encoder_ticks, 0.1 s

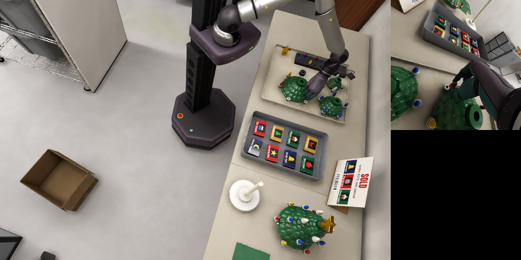R joints -60 63 -28 79 -8 59 122, 503 254 911, 0 0 -100, 27 -96 0, 2, tips 15 34 124, 16 57 125, 6 44 63, -10 42 56, -22 41 51. Torso joints 789. Base. Camera 666 -672 1953, -31 28 -91, 58 81 5
1367,2769,1724,2949,1953,2714,3439,2,15,34,124,16,57,125,6,44,63,-10,42,56,-22,41,51,789,0,0,2048

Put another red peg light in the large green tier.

1368,2776,1726,2945,1954,2712,3442,0,16,46,120,18,45,121,6,44,63,-10,42,56,-22,41,51,789,0,0,2048
